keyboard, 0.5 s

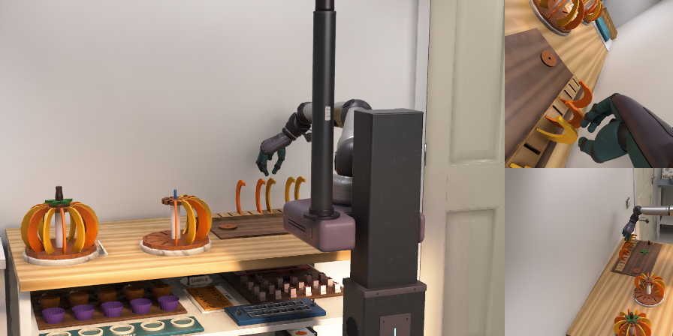R 63 474 2771, -11 94 33, -95 0 -32, 14, tips 15 33 124, 24 62 126, 6 62 126, -10 41 66, -21 39 59. Base. Camera 637, 0 17 99, 100 0 0

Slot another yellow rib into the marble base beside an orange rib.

> a1 f34 w1 q1
